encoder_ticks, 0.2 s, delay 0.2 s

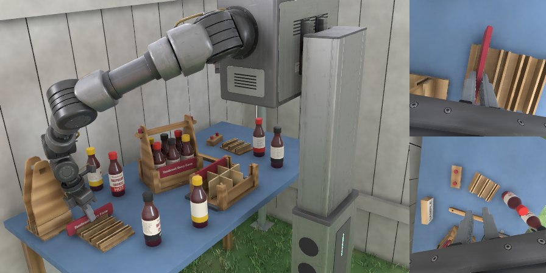R joints 103 44 -120 105 -68 4 26, 501 -340 282, 0 0 -100, -84 -55 0, 18. L joints 63 48 -108 65 -43 12 19, 491 428 39, 0 -26 -97, -100 2 0, 9. Torso joints 920. Base. Camera -541 1003 741, 62 -69 -37, -76 -65 -5
3215,2549,687,3243,1277,2090,2346,18,2766,2590,824,2788,1554,2189,2267,9,920,0,0,2048

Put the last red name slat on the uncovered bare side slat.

3215,2549,687,3244,1277,2089,2346,18,2769,2595,826,2798,1551,2185,2272,0,921,0,0,2048
